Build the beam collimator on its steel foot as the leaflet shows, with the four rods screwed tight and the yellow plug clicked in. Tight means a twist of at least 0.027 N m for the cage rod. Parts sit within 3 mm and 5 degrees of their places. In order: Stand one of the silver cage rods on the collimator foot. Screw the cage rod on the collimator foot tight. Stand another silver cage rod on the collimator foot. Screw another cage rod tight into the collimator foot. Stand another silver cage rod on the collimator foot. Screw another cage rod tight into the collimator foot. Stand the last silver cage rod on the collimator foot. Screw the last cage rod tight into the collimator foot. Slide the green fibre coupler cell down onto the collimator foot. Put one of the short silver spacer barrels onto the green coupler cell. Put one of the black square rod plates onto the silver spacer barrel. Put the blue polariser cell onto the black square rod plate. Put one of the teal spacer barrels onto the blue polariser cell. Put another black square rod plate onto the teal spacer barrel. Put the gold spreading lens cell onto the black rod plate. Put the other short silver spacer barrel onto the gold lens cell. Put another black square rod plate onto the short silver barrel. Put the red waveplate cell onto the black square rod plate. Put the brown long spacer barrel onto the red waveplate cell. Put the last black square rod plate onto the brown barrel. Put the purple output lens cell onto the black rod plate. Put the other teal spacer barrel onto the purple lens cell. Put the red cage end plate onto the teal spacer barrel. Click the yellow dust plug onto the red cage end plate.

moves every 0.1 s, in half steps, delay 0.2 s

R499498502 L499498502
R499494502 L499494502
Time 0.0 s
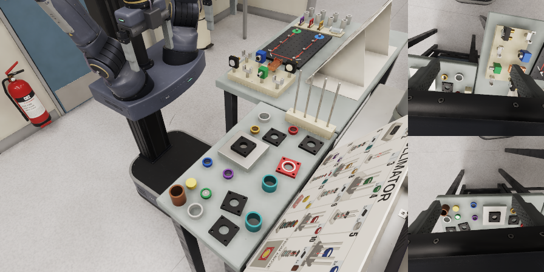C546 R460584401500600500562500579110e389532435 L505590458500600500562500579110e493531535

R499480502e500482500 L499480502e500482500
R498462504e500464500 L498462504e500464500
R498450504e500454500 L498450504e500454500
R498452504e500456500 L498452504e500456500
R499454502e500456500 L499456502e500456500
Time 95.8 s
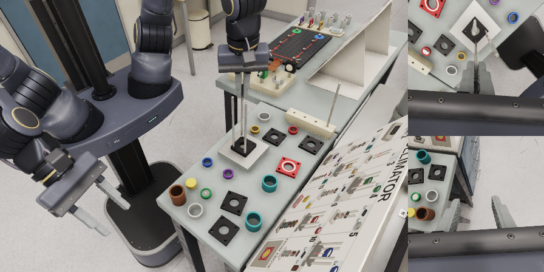C546 R448615309557577470454500411048e370519367 L514608387500600500400500507005e479520452

L498506504
L498506504
hold
hold
hold
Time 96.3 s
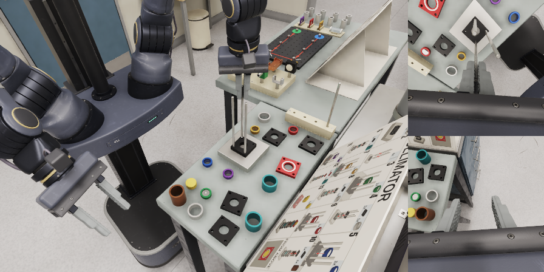C546 R448615309557577470454500411048e370519367 L514609388500600500400500507005e480520451

L499500502
L499502502
L499504502
L499504502
L499504502
L499498502
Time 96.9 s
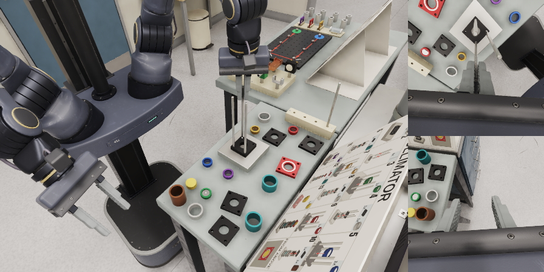C546 R448615309557577470454500411048e370519367 L514610388500600500400500507005e480520451

hold
hold
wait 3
L500498500500546500500
L500498500500592500500
L500498500500612500500
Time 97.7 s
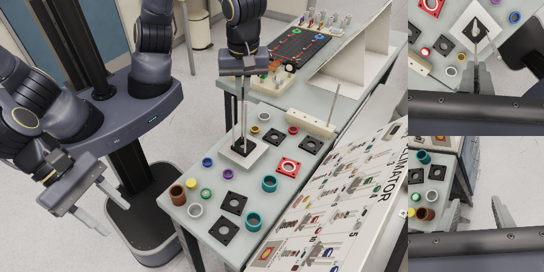C546 R448615309557577470454500411048e370519367 L514610388500600500400500510005e480520451

L502498501500614500500
L502498501500616500500
L502498501500612500500
L502498501500614500500
L502498501500614500500
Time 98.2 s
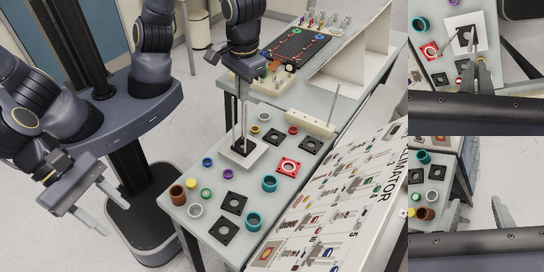C546 R448615309557577470454500411048e370519367 L514610388500600500457500590005e483522453

L500498500500614500500
L500498500500614500500
L500498500500614500500
L500498500500616500500
L500498500500612500500
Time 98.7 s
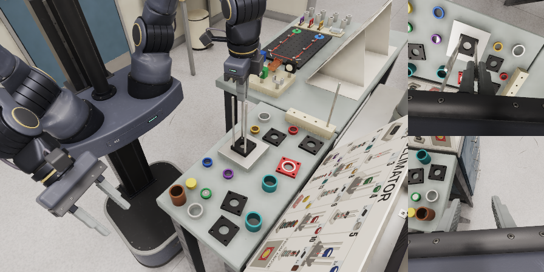C546 R448615309557577470454500411048e370519366 L514610388500600500557500582005e486523455

L501498498500614500500
L501498498500616500500
L499498497500614500500
L498498499500612500500
L498498499500614500500
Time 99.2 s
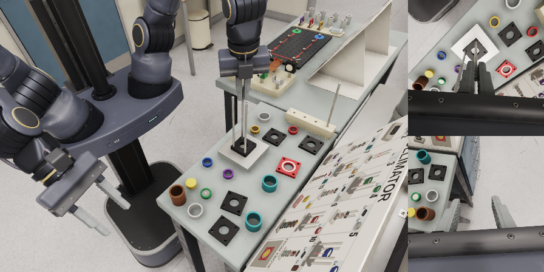C546 R448615309557577470454500411048e370519367 L514610388500600500600500492005e490525457

L498498499500616500500
L499498497500614500500e521514507
L499498497500612500500
L498498499500616500500
L498498499500616500500
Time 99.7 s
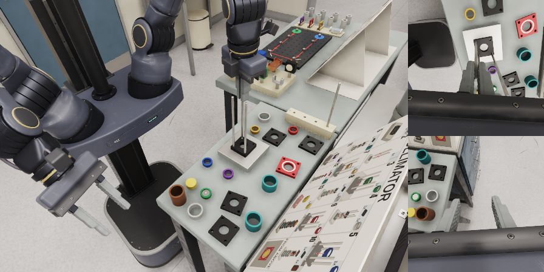C546 R448615309557577470454500411048e370519367 L514610388500600500544500410005e494527459

L498498499499612502514
L498498499499600502507
L498498499500582500500
L498498499500548500500
L498498499500518500500
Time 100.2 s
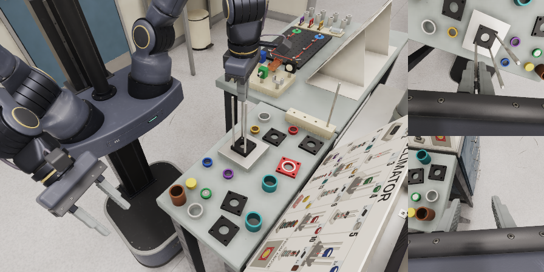C546 R448615309557577470454500411048e370519367 L514610388500600500455500411005e498530461

hold
hold
hold
hold
L498498504500454500500
L498498504500408500500
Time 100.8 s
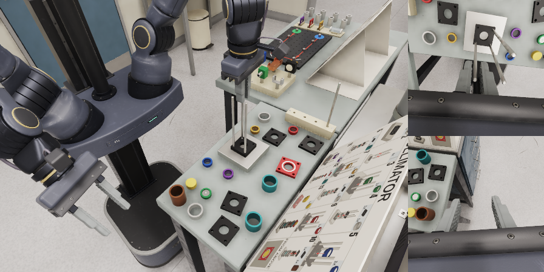C546 R448615309557577470454500411048e370519367 L514610387500600500437500422012e499530461

L497498503500386500500
L497498503500388500500
L499498502501386498500
L499498502501386498500
L497498501500388500500
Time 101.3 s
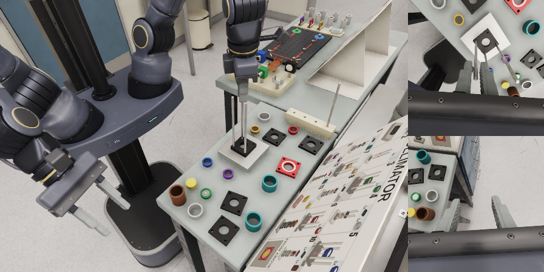C546 R448615309557577470454500411048e370519367 L514610388500600500517500402012e495528460

L497498501500388500500
L499500502500386500500
L499500502500390500500
L498498504501386498500
L497498501501388498500
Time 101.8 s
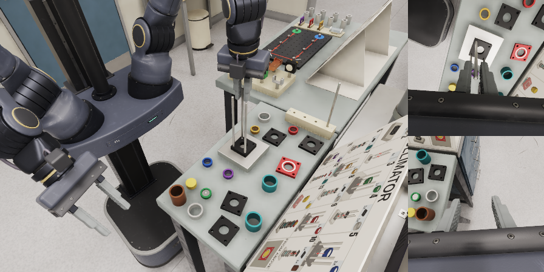C546 R448615309557577470454500411048e370519367 L514610388499600500594501466012e491526458

L497498501500388500500
L499498502500388500500
L499498502500386500500e493496495
L499500502500388500500
L499500502500388500500
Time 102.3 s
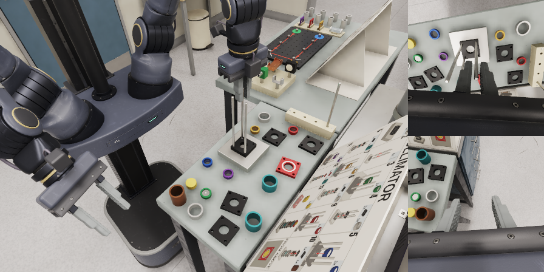C546 R448615309557577470454500411048e370519367 L514610388500600500577500564012e488524456

L497498501501386498500
L499498502501388498500
L499498502498388499500
L499500502498388499500
L498500504500388500500
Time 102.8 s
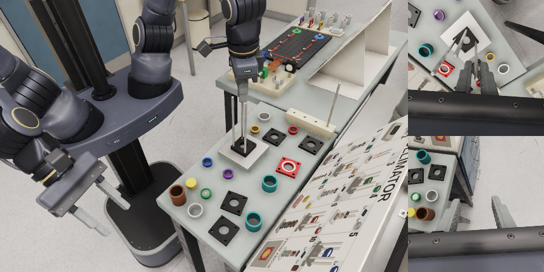C546 R448615309557577470454500411048e370519367 L514610388500600500483500598012e485522454

L499498502500386500500
L497498501500390500495
L497498501500398500500
L499500502500416500500
L499498502501450498500
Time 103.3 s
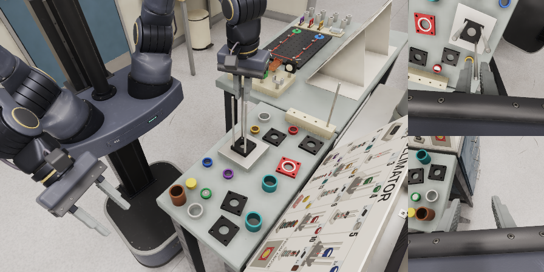C546 R448615309557577470454500411048e370519367 L514610388500600500407500537012e481521452

L499498502501482498497
hold
hold
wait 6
L501498503500546500500
L501498503500592500500
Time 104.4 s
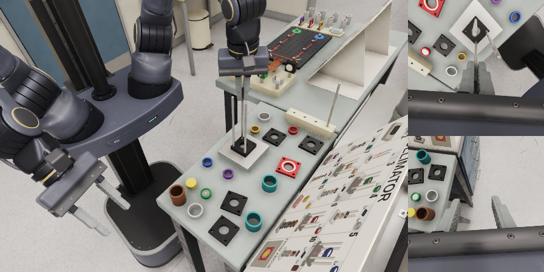C546 R448615309557577470454500411048e370519367 L514610388500600500400500507005e479520451

L499498502500612500500
L501498503500612500500
L501498503500614500500
L501498503500616500500
L501498503500614500500
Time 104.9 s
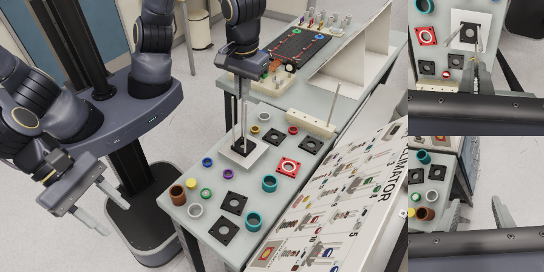C546 R448615309557577470454500411048e370519367 L514610388500600500431500572005e482521453

L501498503500612500500
L501498503500614500500e522508509
L501498503500614500500
L501498503500612500500
L500498500500612500500
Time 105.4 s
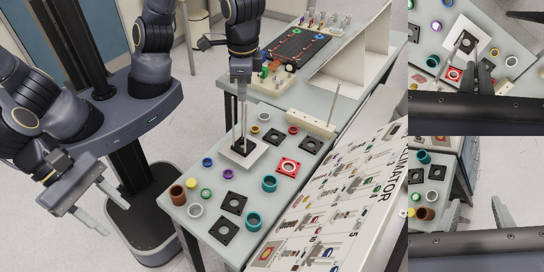C546 R448615309557577470454500411048e370519367 L514610388500600500529500596005e486523455

L500498500500614500500
L500498500500614500500
L500498500500616500500
L500498500500614500500
L500498500500612500500
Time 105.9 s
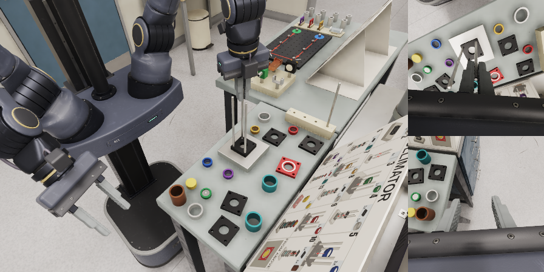C546 R448615309557577470454500411048e370519366 L514610388500600500597500524005e489524457

L499498502500612500500
L499498502500612500500
L499498502500614500500
L499498502500614500500
L499498502500614500500
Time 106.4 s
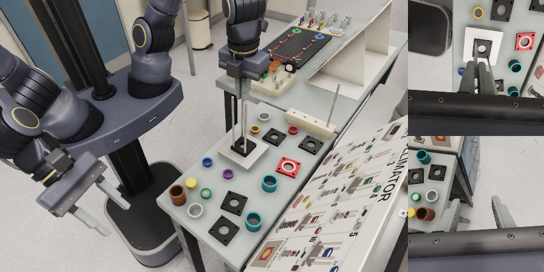C546 R448615309557577470454500411048e370519366 L514610388500600500569500428005e493526459

L499498502500612500500
L499498502500612500514
L499498502500598500507
L499498502500584500500
L499498502500552500500e513510505
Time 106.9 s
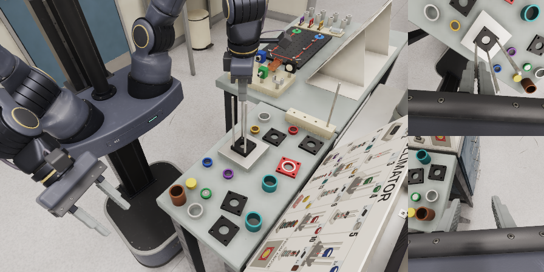C546 R448615309557577470454500411048e370519366 L514610388500600500472500404005e497529461

hold
hold
hold
hold
hold
hold
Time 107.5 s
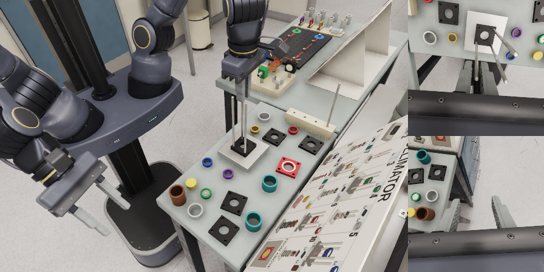C546 R448615309557577470454500411048e370519367 L514610388500600500437500423012e499530462

L497498501500454500500
L497498501500408500500
L499498502500386500500
L499498502500386500500
L499498502501388498500
L497500501501386498500
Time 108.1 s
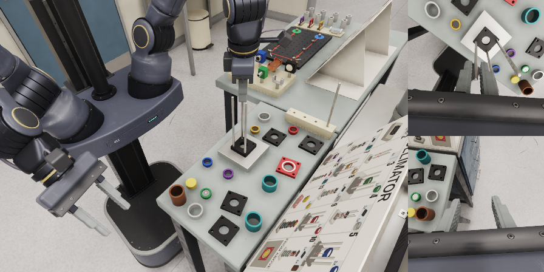C546 R448615309557577470454500411048e370519367 L514610388499600500496500400012e497528461

L497500501500388500500
L499498502500388500500
L499498502500388500500
L499498502500386500500
L498498504500388500500
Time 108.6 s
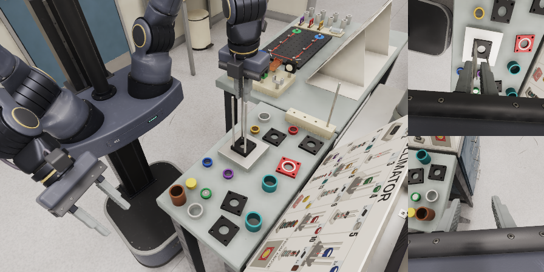C546 R448615309557577470454500411048e370519367 L514610388500600500585500447012e492526458

L499498502501386498500
L497500501501388498500
L497500501500388500500
L499498502500388500500
L499498502500388500500
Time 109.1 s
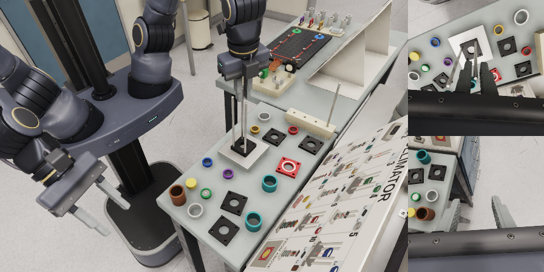C546 R448615309557577470454500411048e370519367 L514610388500600500588500547012e489524456

L497498501500388500500
L499498502500388500500e493498495
L499498502500388500500
L498500504500388500500
L497500501501388498500
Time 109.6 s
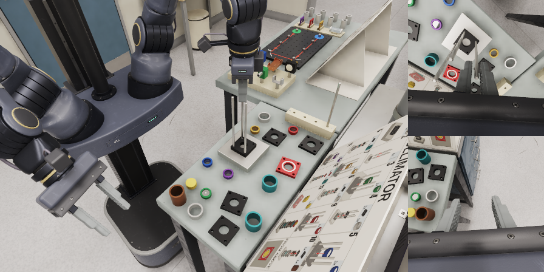C546 R448615309557577470454500411048e370519367 L514610388500600500514500599012e485522455

L497498501501388498500
L499498502498388499500
L499498502498388499495
L499498502500400500500
L499498502500418500500
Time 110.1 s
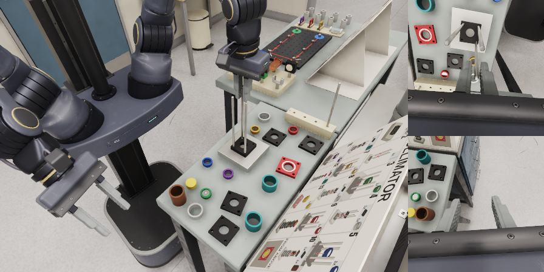C546 R448615309557577470454500411048e370519367 L514610388500600500415500553012e482521452

L499500502500450500500
hold
L499500502501498498497
hold
L499500502500500500500
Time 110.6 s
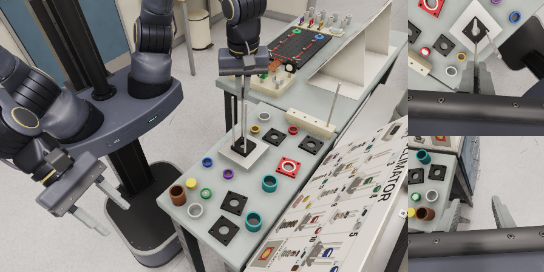C546 R448615309557577470454500411048e370519367 L514610388500600500400500507005e479520451

hold
hold
L499500502500546500500
L499500502500594500500
L499500502500612500500
L499500502500612500500
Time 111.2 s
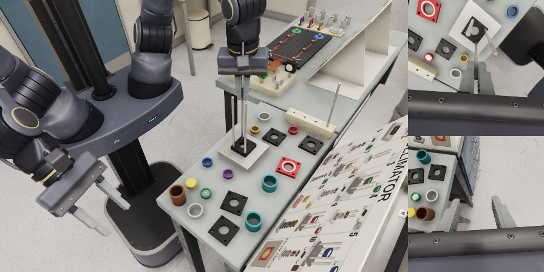C546 R448615309557577470454500411048e370519367 L514610388500600500404500529005e480520451

L499500502500612500500
L499500502500614500500
L499500502500614500500
L499500502500614500500
L499500502500612500500
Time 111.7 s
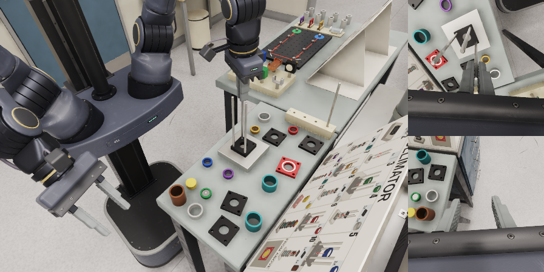C546 R448615309557577470454500411048e370519367 L514610388500600500477500597005e483522454

L499500502500614500500
L499500502500612500500
L499500502500614500500
L499500502500614500500
L499498502500612500500e520510509
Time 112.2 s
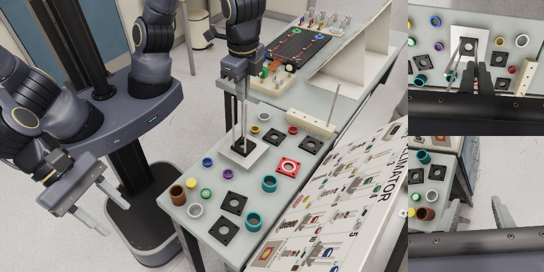C546 R448615309557577470454500411048e370519367 L514610388500600500573500568005e487523456

L499498502500612500500
L499498502500614500500
L499498502500614500500
L499498502500612500500
L499498502500614500500
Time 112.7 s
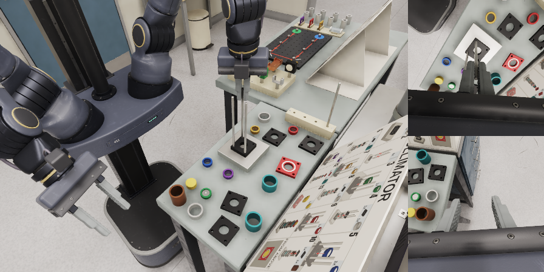C546 R448615309557577470454500411048e370519367 L514610388500600500598500481005e491525458

L499498502500612500500
L499498502500612500500
L499498502500612500500
L499498502500614500500
L499498502500610500515
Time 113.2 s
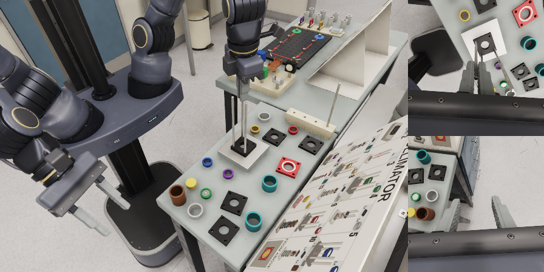C546 R448615309557577470454500411048e370519367 L514610388500600500523500403005e495527460

L499498502500602500506
L499498502500582500500
L499498502500550500500
hold
hold
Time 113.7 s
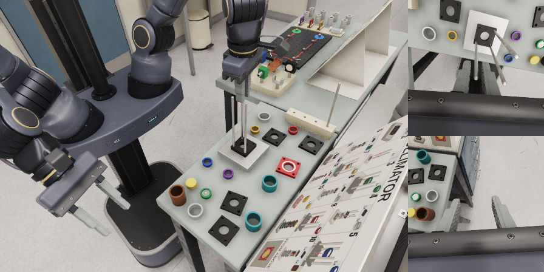C546 R448615309557577470454500411048e370519367 L514610388500600500443500418016e498530461

hold
hold
hold
L499500502500454500500
L499500502500408500500
L499498502500386500500
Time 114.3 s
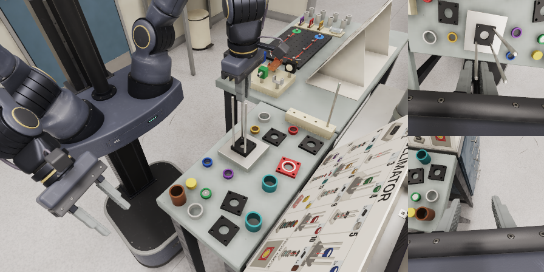C546 R448615309557577470454500411048e370519367 L514610388500600500437500422011e498530461

L497498501500388500500
L497498501501388498500
L497498501501388498500
L499498502500388500500e492496494
L499498502500388500500
